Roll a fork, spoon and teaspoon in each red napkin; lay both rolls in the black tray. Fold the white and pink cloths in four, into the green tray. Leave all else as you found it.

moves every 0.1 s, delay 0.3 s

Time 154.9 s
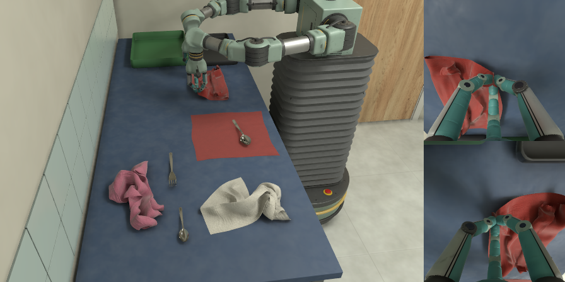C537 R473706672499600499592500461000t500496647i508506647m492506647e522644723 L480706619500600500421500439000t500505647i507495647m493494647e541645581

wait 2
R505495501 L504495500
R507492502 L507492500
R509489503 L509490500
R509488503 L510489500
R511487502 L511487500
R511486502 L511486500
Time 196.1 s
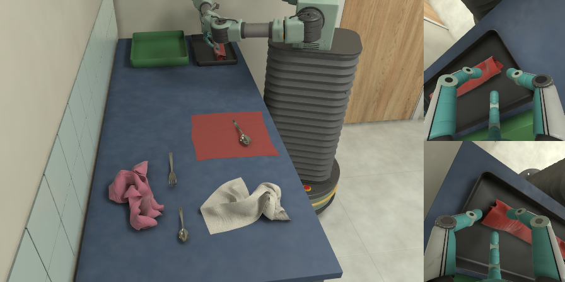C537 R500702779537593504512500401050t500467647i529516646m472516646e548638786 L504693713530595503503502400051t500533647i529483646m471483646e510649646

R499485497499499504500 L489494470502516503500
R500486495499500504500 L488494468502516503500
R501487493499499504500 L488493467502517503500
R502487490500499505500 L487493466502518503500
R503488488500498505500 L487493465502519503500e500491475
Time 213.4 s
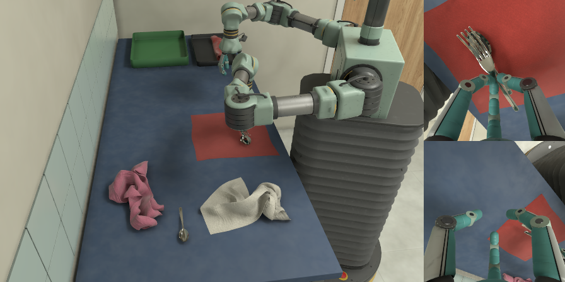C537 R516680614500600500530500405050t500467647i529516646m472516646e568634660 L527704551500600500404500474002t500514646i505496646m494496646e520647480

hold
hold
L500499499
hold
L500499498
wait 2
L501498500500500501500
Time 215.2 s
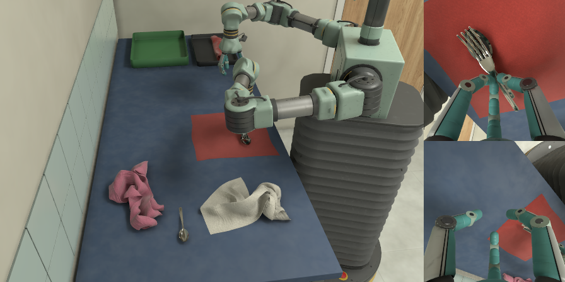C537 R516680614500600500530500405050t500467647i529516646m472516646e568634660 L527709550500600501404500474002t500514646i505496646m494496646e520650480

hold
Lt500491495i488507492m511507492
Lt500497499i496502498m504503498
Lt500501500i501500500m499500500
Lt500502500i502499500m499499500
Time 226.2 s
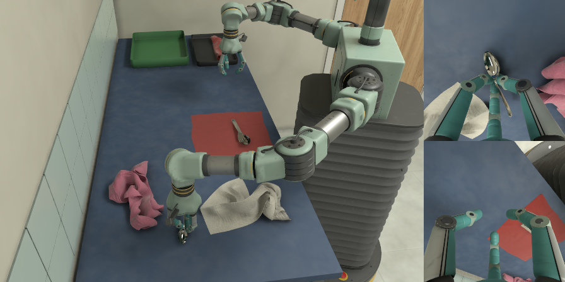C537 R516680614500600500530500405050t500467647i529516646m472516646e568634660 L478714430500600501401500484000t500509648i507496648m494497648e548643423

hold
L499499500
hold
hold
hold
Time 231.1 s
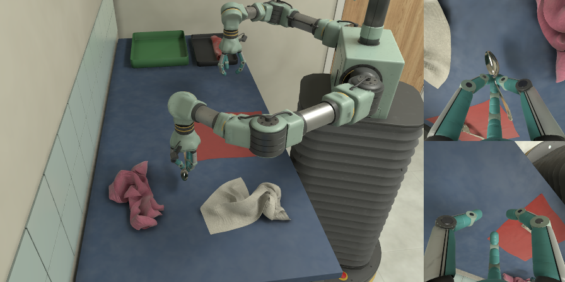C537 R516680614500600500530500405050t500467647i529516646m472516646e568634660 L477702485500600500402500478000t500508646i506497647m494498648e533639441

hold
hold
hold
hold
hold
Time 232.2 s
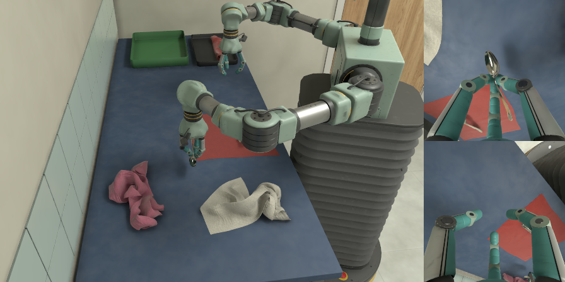C537 R516680614500600500530500405050t500467647i529516646m472516646e568634660 L482702499500600500403500476000t500508646i506497647m494498648e530640447

L513498531500498500500
L517499542
L517499542500498500500
L517498541500498500500
L518498539
L519499536500498500500
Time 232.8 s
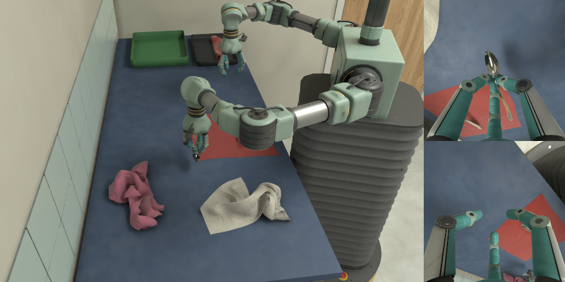C537 R516680614500600500530500405050t500467647i529516646m472516646e568634660 L486702510500600500403500474000t500508646i506497647m494498648e527641453

L519501533
L520501531501498500500
L520501529
L520501526500498500500
L520502523
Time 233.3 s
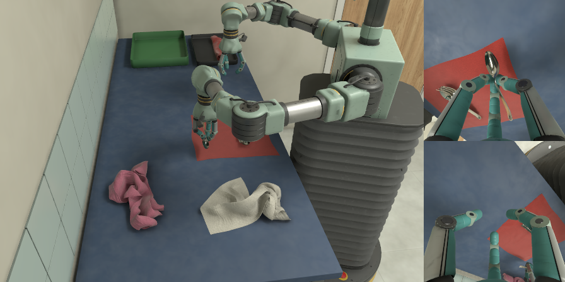C537 R516680614500600500530500405050t500467647i529516646m472516646e568634660 L494703525500600500404500471000t500508646i506497647m494498648e524642462

L520502521500499500500
L519502519501499500500
L518502517
L516502515500499500500
L515501514500499500500
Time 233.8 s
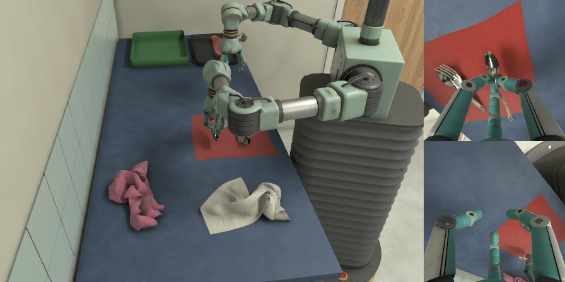C537 R516680614500600500530500405050t500467647i529516646m472516646e568634660 L502704537500600500405500469000t500508646i506497647m494498648e521644470

L514501513
L512501512500499500500
L511501511
L510500509500499500500
L509500508
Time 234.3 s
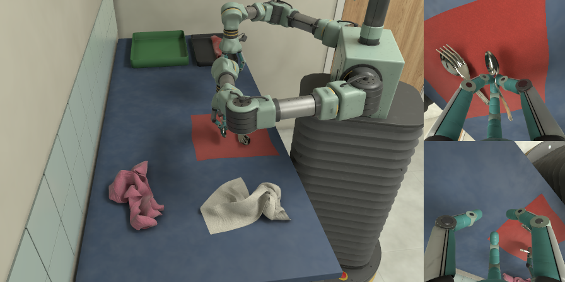C537 R516680614500600500530500405050t500467647i529516646m472516646e568634660 L509705545500600501405500468000t500508646i506497647m494498648e520646475

L508500507
L507500506
L507500505
L507500505500499500500
hold
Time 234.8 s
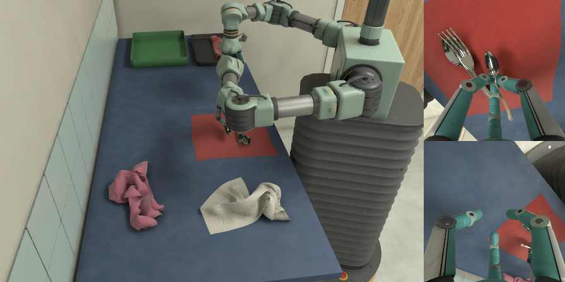C537 R516680614500600500530500405050t500467647i529516646m472516646e568634660 L513706549500600500406500467000t500508646i506497647m494498648e520647479

hold
L501498500
hold
hold
L501501499
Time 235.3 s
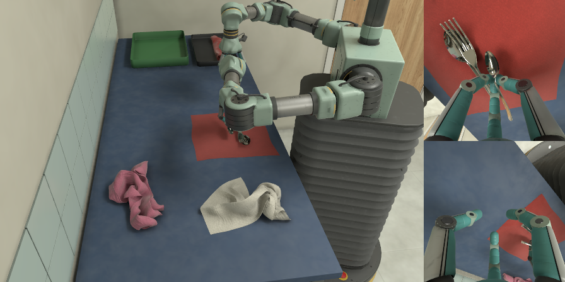C537 R516680614500600500530500405050t500467647i529516646m472516646e568634660 L516706552500600500406500466000t500508646i506497647m494498648e520648481

L502503499500501501500
L503507499
L503509500500502500500
L504510500500502500500
L504510500500502500500
L503509499
L502506499500501500500
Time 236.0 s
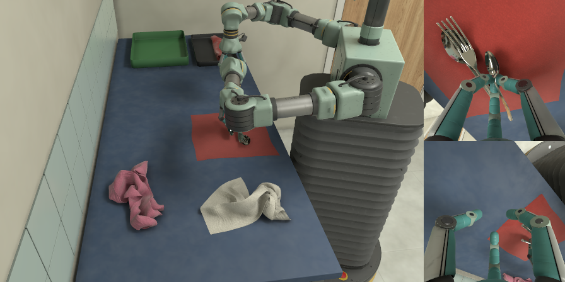C537 R516680614500600500530500405050t500467647i529516646m472516646e568634660 L516709552500600500406500467000t500508646i506497647m494498648e520649481

L502503499
hold
hold
hold
hold
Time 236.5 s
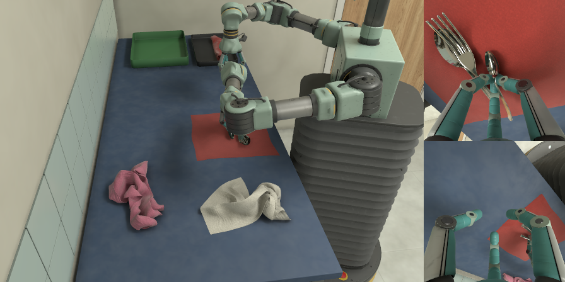C537 R516680614500600500530500405050t500467647i529516646m472516646e568634660 L517713552500600500405500469000t500508646i506497647m494498648e520652482

L500498499t500499498i496502496m504501496
Lt500508500i507496499m493495499
Lt500514500i514491499m486491499
Lt500514501i513492501m486491501
Lm490494501
Lt500503500i505497501
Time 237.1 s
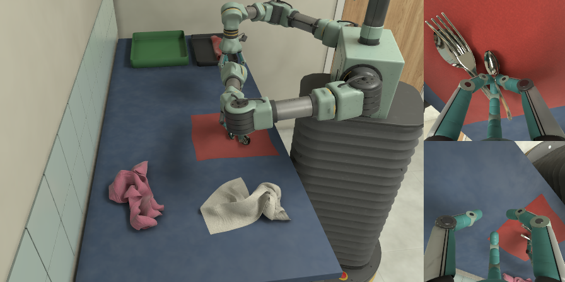C537 R516680614500600500530500405050t500467647i529516646m472516646e568634660 L517713552500600500405500469001t500510646i507496646m493497646e520652482

hold
hold
Li501499500
L500499500
hold
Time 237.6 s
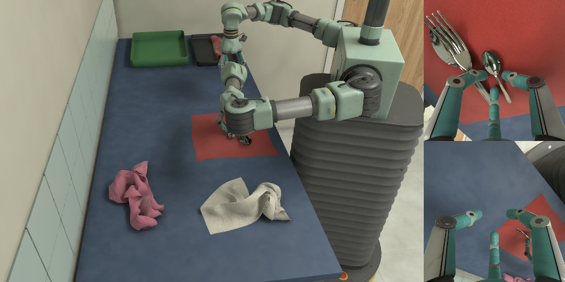C537 R516680614500600500530500405050t500467647i529516646m472516646e568634660 L517713552500600500405500469031t500524647i520489647m479488647e520652482

L500499499
L500499499
hold
L500499499
L500499499
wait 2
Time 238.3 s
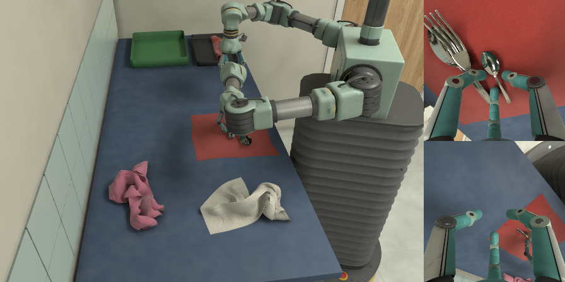C537 R516680614500600500530500405050t500467647i529516646m472516646e568634660 L516713552500600500405500469032t500524646i521488647m479488647e520652482

hold
L501494499
L501489500
L500484500
L499484500500501500500
L494487501500503500500
L488491501500506500500
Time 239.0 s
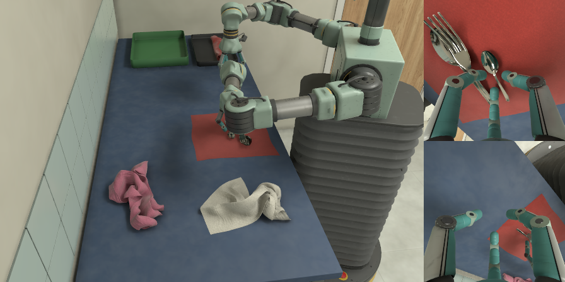C537 R516680614500600500530500405050t500467647i529516646m472516646e568634660 L516711552500600500405500469032t500524646i521488647m479488647e520651481

L483495502500508500500
L480498502500509500500
L481500502500508500500
L484503502501507500500
L490508501
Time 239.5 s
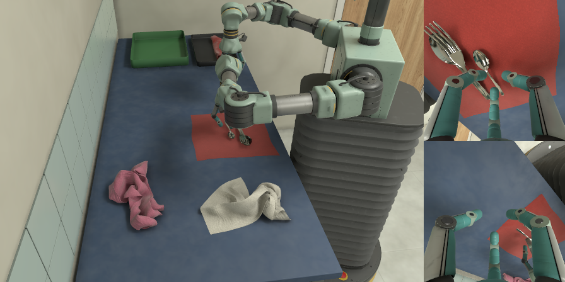C537 R516680614500600500530500405050t500467647i529516646m472516646e568634660 L511707553500600500403500477032t500524646i521488647m479488647e519646482

L496512500500502501500
L499513499
L501512499
L501508499
hold
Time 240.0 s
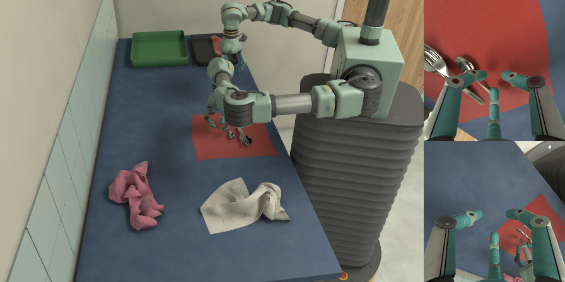C537 R516680614500600500530500405050t500467647i529516646m472516646e568634660 L505710554500600500401500485032t500524646i521488647m479488647e519647484

hold
hold
L503498500
L506498500
L509498500
L511499501
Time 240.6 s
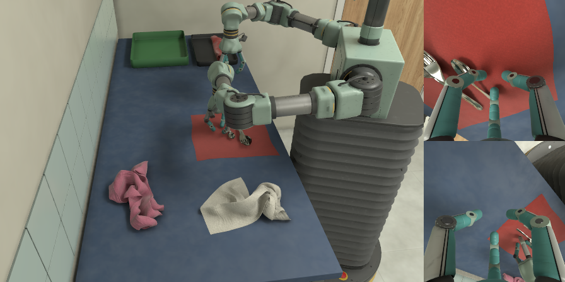C537 R516680614500600500530500405050t500467647i529516646m472516646e568634660 L505713553500600500401500484032t500524646i521488647m479488647e520649484

L512499501
L514499501
L514499501
L513499501
L510499500
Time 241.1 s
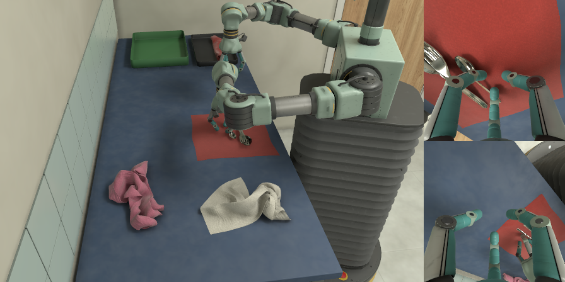C537 R516680614500600500530500405050t500467647i529516646m472516646e568634660 L509713554500600500401500484032t500524646i521488647m479488647e520649484

L508499500
L505499500
hold
hold
hold
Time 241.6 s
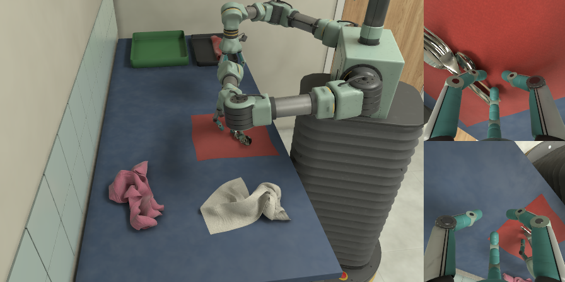C537 R516680614500600500530500405050t500467647i529516646m472516646e568634660 L514713555500600500401500484032t500524646i521488647m479488647e520650485

hold
L499490499t500508500i507496500m493496500
L498482497t500509500m492496500
L498475493500499500500
L500474487500496500500
L506475477500492500500
L511476468500489500500
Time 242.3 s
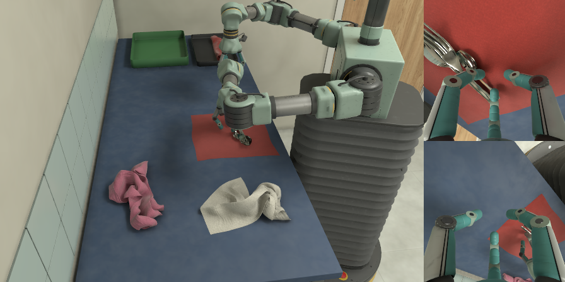C537 R516680614500600500530500405050t500467647i529516646m472516646e568634660 L513711555500600500401500484043t500530647i526485647m474485647e519648485

L515477459500487500500
L516477456500486500500
L517478456500485500500
L516479459500486499500
L515481463500487499500
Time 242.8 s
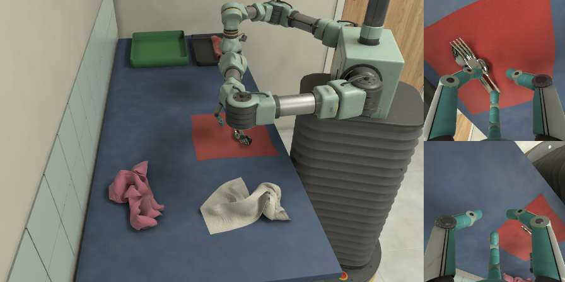C537 R516680614500600500530500405050t500467647i529516646m472516646e568634660 L516700544500600500404500472049t500533647i528484647m471484647e521642473

L513483468500489499500
L511485473500491500500
L509488478499492500500
L506492486
hold
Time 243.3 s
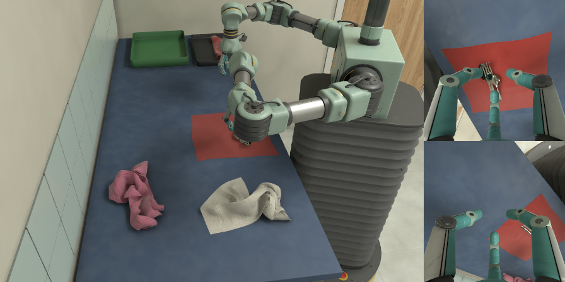C537 R516680614500600500530500405050t500467647i529516646m472516646e568634660 L523691525500600501412500452049t500533647i528484647m471484647e526639455

L502498499
L501499500500500500500
hold
B500499501
B498495509
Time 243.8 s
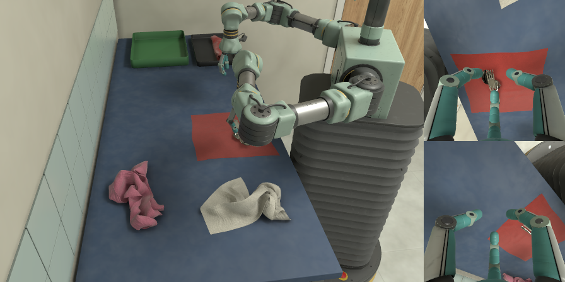C537 R516680614500600500530500405050t500467647i529516646m472516646e568634660 L525688519500600500416500446049t500533647i528484647m471484647e528637450

B496488525
B493479542
B491472555
B490468563
B490466567
B490467564
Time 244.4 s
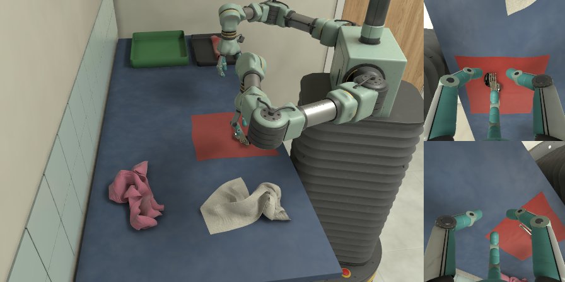C537 R514680610500600500537500407050t500467647i529516646m472516646e563634660 L529688516500600500420500440049t500533647i528484647m471484647e538637447

B492472556
B494478544
B496486529
hold
hold
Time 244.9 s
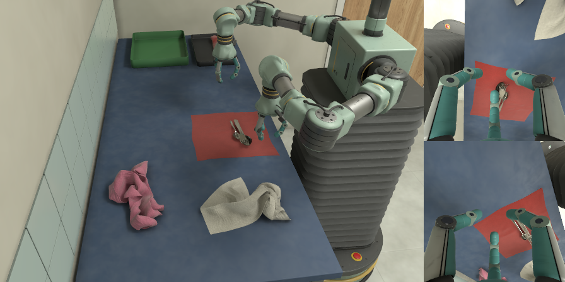C537 R509680598500600500557500418050t500467647i529516646m472516646e545634657 L546688510500600500436500423049t500533647i528484647m471484647e570637444

R503499497 L502500498t500499500m501500500 B500500500
R509502496500497500500t500503499i497498499m503498499 L503502501500501500500
R516506495500494500500t500507499i492495498m508496498 L504504506500503500500
R523510493500491500500t500502500i497499500m502499500 L505507509500504500500
R527513489500489500500t500498501i502502501m498501501 L506509509500505500500
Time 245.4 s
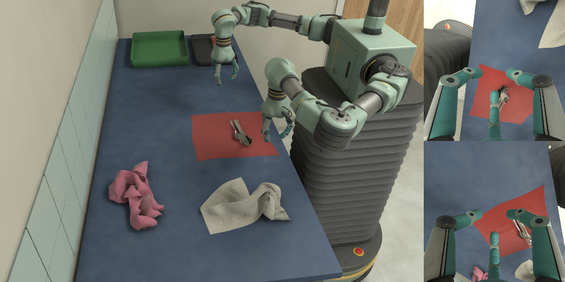C537 R508680594500600500561500421050t500467647i529516646m472516646e541634655 L549688508500600500440500420049t500533647i528484647m471484647e577637444

R531516485500487500500t500497501 L507512509500505500500
R535517483500486500500 L508514510500506500500
R539519482500485500500 L508515511500507500500
R542521483500484500500i501500500 L508516513500507500500
R541523487500484499500 L509515513500507500500
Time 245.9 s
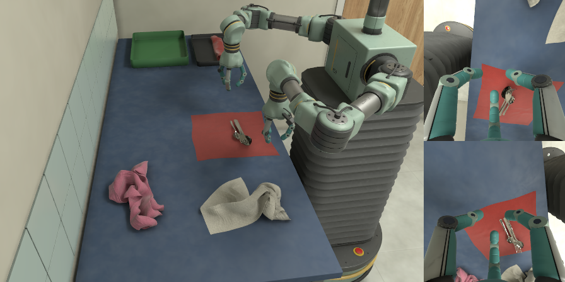C537 R519686589499600500573501432046t500468647i527516646m473515646e540639654 L551693512500600500435500424048t500532646i528484647m472484647e575641446

R539523491500485499500 L508514512500507500500
R535522493500487499500 L507513511500507501500
R531520495499488500500 L507511509500506500500
R526517496500490500500 L506510508500504500500
R522514497500492500500 L505507507500503500500
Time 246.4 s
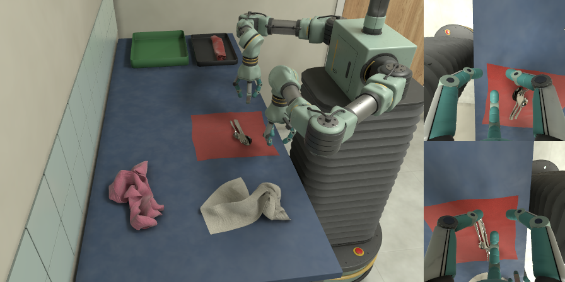C537 R536696583500600501587501450047t500468647i528516647m473515646e539645652 L554699517500600500427500431048t500532646i528484647m472484647e572644449

R514508498 L503504505
L502501502
hold
hold
hold
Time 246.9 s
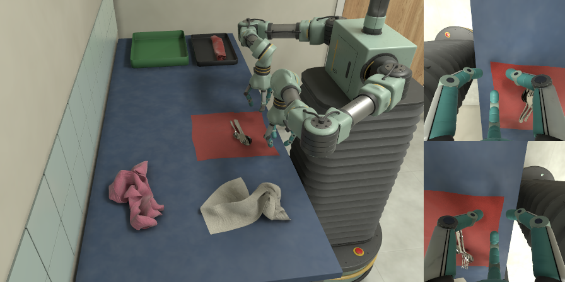C537 R547704581500600500593501464047t500468647i528516647m473515646e539651649 L556704520500600500423500436048t500532646i528484647m472484647e570647452

hold
hold
R500499500
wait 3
R501502502 L500502501500501500500
R501507503 L498506503
R501512504 L496511505500502500500
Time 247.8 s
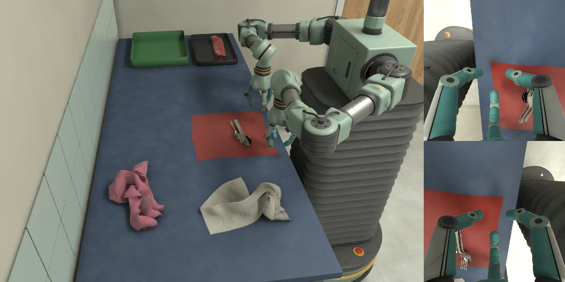C537 R547704581500600500593500464047t500468647i528516647m473515646e539652649 L557704520500600500423500436048t500532646i528484647m472484647e570648452

R501514505499501500500 L495514506500502500500
R500516504 L496516505
R501516503 L497516503
R501514501 L499515502500501500500
R501511501 L501512501
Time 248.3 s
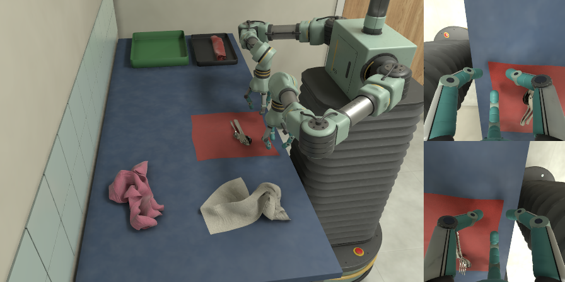C537 R547708582500600500593500463047t500468647i528516647m473515646e540654651 L555708521500600500422500438048t500532646i528484647m472484647e569650453

R501506500
L501502500
Rt500499500
hold
hold
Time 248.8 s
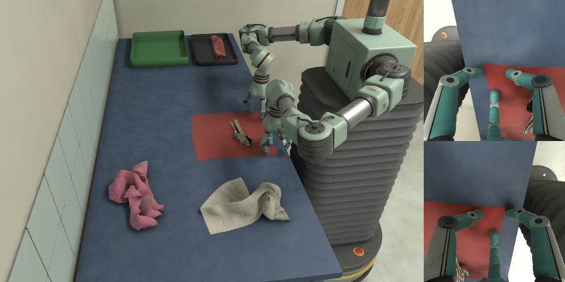C537 R546714582500600500593500463047t500469647i528516646m473516646e541658652 L554714523500600500421500439048t500532646i528484647m473484647e569654454

R500501499t500504500i496498500m504498500 L500501500t500495500i495503500m504502500
R500501497 L499501501
R499501496t500504500 L498501503t500495500m504503500
R499501496t500504500i496498500m503498500 L498501503t500495500i495503500m504503500
R499501497t500504500m503498500 L498501503t500496500m504503500
R499501497t500504501i496498501m503498501 L499501503t500496500i495502500m504503500
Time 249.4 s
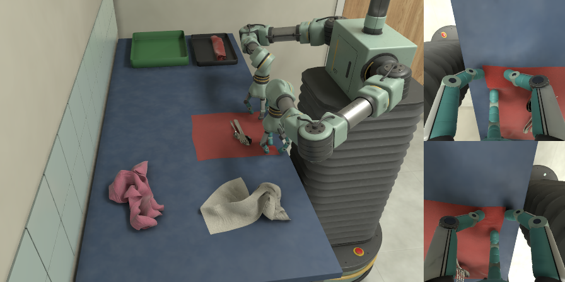C537 R546714582500600499593500463041t500472646i525514646m475515646e541658652 L554714523500600500421500439040t500527646i524486647m475485647e569654454

R499501496t500504501m503498501 L499501503t500496500i495502500m504503500
R499501496t500504500i496498500m503497500 L498501503t500496500i495502500
R499501496t500505500i495497500m504497500 L498501503t500496500i496503500m503503500
R499501496t500505500m504497500 L498501503t500496500i496503500m503503500
R499501496t500504500i496498500 L498501503t500496500i496503500m503503500
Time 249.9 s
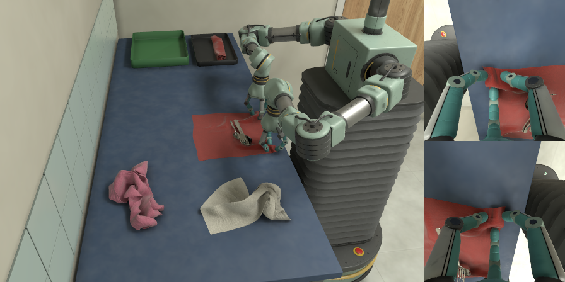C537 R545714580500600500593500463029t500479647i520512647m480512646e540658650 L552714525500600500421500439025t500520646i518490647m481488646e568654456

R499501496t500504500i495498500m503497500 L498501503t500497501i496502500m503502501
R499501496t500504500i496498500m503497500 L498500503t500497501i496502500m503502501
R499501497t500504500i496498500m503497500 L498501503t500497500i496502500m503503500
R499501498t500504500i496498500m503498500 L499501502t500496500i496502500m503503500
Rt500503501i496498501m503498501 Lt500496500i496502500m503503500
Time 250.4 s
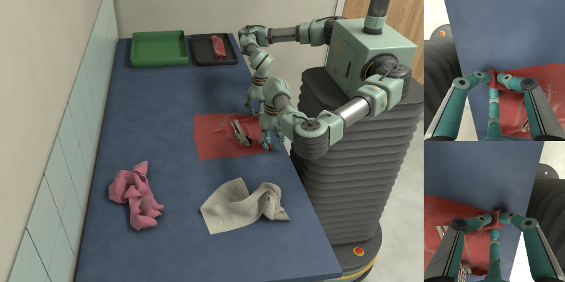C537 R545714578500600500593500463016t500486646i515508646m485509646e540658648 L551714526500600500421500439014t500514646i513493647m486491646e567654458

Rt500503501i496498501m503498501 Li496502500m503503500
Rt500504500i496498500m503497500 Lt500496500i495502500m504503500
Rt500505500i495497500m505497500 Lt500495500i495503500m504503500
Rt500506499i494497499m505496499 Li496502499m501501499
Rt500501499i498499499m506496499 Lt500491495i488507493m511507494
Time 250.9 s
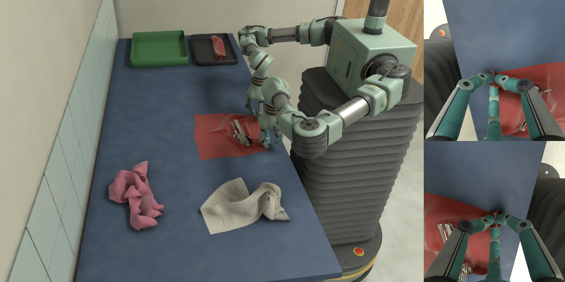C537 R544714577500600499593500463006t500492647i510505647m489507647e540658648 L551714527500600500421500439005t500509647i509495647m489493647e566654458

Rm506496499 Lt500478486i472516478m527516480
Rt500509495i489493494m510494494 Lt500468475i461523460m538522464
Rt500523487i473484480m525485480 Lt500465472i459524455m540523459
Rt500533476i462478463m536479463 Lm539523459
Rt500536472i459476456m539476457 Lt500466473i459524456
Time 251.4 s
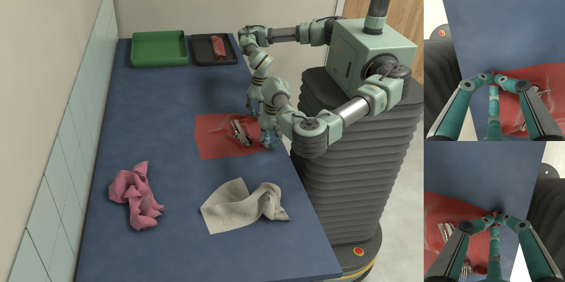C537 R544714577500600499593500463003t500492647i509505648m492505648e539658647 L551714526500600500421500439002t500508647i508495648m491495647e566654458

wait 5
R500498501 L499498499
R497494501 L497494498
R495491501 L496490497
R494487500 L496486497
R494486500 L495485496
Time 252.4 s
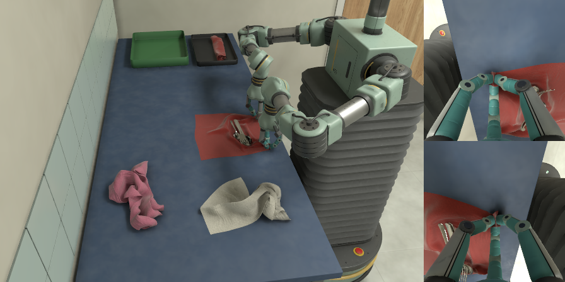C537 R544714577500600499593500463001t500494647i508506647m493506647e539658648 L550714527500600500421500439001t500507647i507495647m492495646e566654458

R493485500 L494484496
R490484500 L491484495
R488483500 L489483495
R485483500 L487483494
R484483500 L485483494
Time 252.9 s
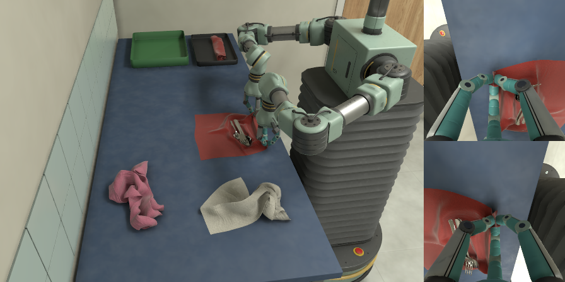C537 R541709577500600499593500463001t500494647i508506647m493506647e539654647 L547709525500600500421500439001t500507647i507495647m492494646e566650458

R482484500 L483483493
R481484499 L482485493
R479488499 L480488493
R478493500 L479493493
R477498500 L478497493
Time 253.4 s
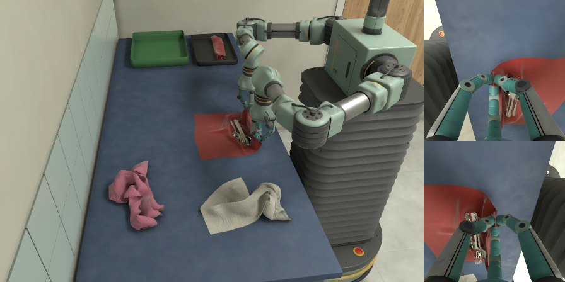C537 R534702576500600499593500463001t500494647i508506647m493506647e538649646 L541702524500600501421501439001t500507647i507495647m492494646e565644458

R477501500 L478500493
R478503500 L479503493
R481505500 L482505493
R484507501 L485507494
R486509502 L487509495
